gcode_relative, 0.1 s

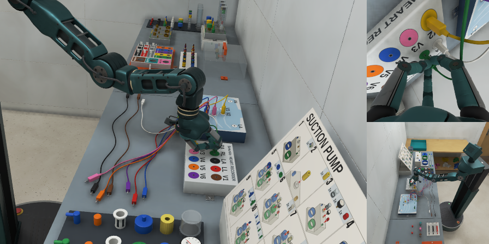R 604 -327 77, 63 16 -76, 73 20 65, 1, tips 0 0 148, 12 7 152, -11 6 152. Base. Camera 242 -1289 705, 23 85 -48, 97 -22 9

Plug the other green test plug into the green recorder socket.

G91 G1 X0.6 Y0.2 Z-1.7 A0.0 B0.0 C0.0 S11.9
